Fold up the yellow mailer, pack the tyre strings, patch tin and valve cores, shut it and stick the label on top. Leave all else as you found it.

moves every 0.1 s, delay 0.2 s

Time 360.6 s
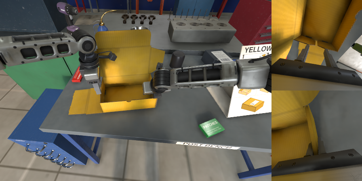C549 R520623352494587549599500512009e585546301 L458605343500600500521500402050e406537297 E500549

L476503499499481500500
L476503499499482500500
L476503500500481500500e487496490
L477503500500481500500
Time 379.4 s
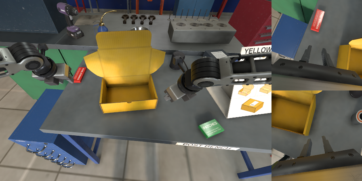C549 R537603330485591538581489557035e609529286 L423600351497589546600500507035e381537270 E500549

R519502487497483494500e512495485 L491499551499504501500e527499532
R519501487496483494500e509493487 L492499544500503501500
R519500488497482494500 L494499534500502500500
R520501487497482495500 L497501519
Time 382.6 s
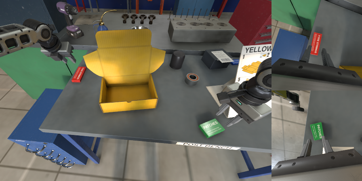C549 R579603304500600501463499593035e628527254 L417597382501590544600500499035e397538289 E500549

R501539504 L500536506
R501538503500501500500 L500538505
R500534501 L500536504
R500527500e496511507 L499532504
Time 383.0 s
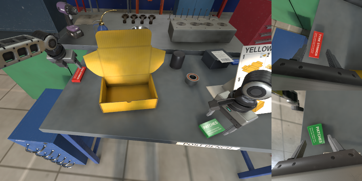C549 R579617305500600500463500593073e626529259 L417610384501590544600500498066e400543291 E500549

R500515500 L500528504
L500522502
L500512501
hold
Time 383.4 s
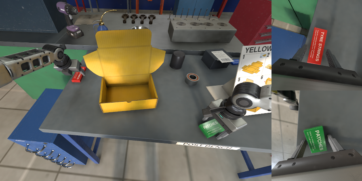C549 R579626306500600500464500593073e624533263 L417623386501590544600499498066e406550293 E500549

L500500500
hold
R500500500500500500496 L499500500500500500496
L500500500
R500500500500500500496 L500500500500499500496
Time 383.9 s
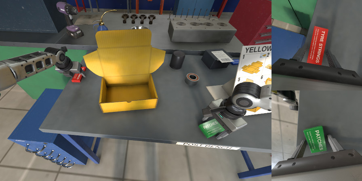C549 R579626306500600500464500593073e624533263 L417625386501590544600500498066e408552294 E500549

hold
R500500500500500500496 L500500500500500500496
hold
R500500500500500500496 L500500500500500500496
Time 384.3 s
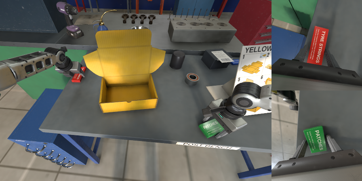C549 R579626306500600500464500593066e624533263 L417625386501590544600500499058e408552294 E500549

hold
R500500500500500500496 L500500500500500500496
hold
R500500500500500500496 L500500500500500500496
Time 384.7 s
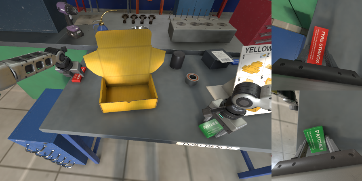C549 R579626306500600500464500593058e624533263 L417625386501590544600500499050e408552294 E500549

hold
R500496500 L500496499500500500496
R500482500 L500483499
R499468501 L500470496e484480496
R497458503 L502464487
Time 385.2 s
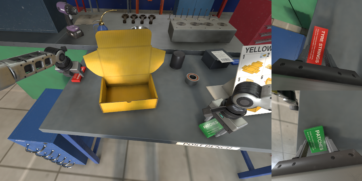C549 R579624305500600500464500593054e625533263 L417623385501590544600500499047e408552293 E500549

R492457508499501500500 L504468475
R484464518499504500500 L506476462500499500500
R476474527500506500500 L508483453499498500500
R470484533500507500500 L509487449
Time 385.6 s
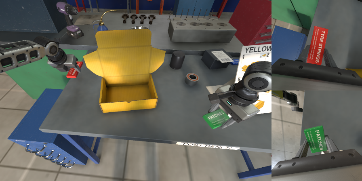C549 R577607308500600500465500594054e626529260 L418609378500590544600500499047e398543289 E500549

R468490536500508500500e475490542 L509488448500499500500
R468493536500508500500e472491540 L509488448500498500500
R468493536501507500500e471494536 L510488448
R468494536501507500500e468496534 L513488449499498499500
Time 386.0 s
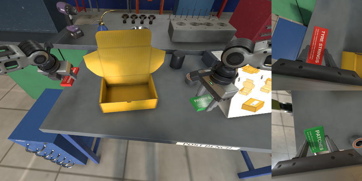C549 R564601322500600499476501597054e618526275 L421604356499590544600500502047e384539275 E500549

R469494534500507500500 L518489451
R474495529500506500500 L528490457500498500500e496495492
R481496521501505501500 L538491467500498500500
R491498511 L547494481499498500500
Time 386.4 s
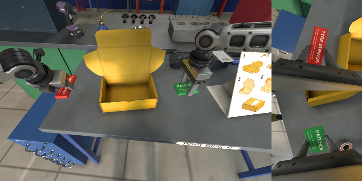C549 R551598337500600499486501599054e604523290 L428598335498590544600500505047e377536263 E500549

L552498494499498500500
L554499505
L554500511500499500500
L553501513e543505544
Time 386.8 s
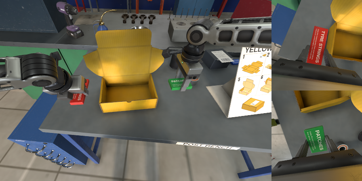C549 R547597341500600500489500599054e599523294 L448596328497590544600500508047e383537272 E500549

L552501514500499499500e544504538
L552501514500499499500e548503534
L550501513500499500500
L543500511501499500500
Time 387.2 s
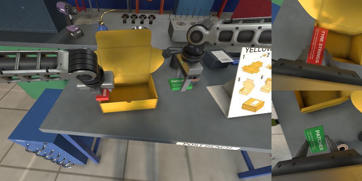C549 R547597341500600500489500599054e599523294 L470597334496590543600500510047e400539291 E500549

R500500500 L532500508
L516500505
L505500502
L500500500
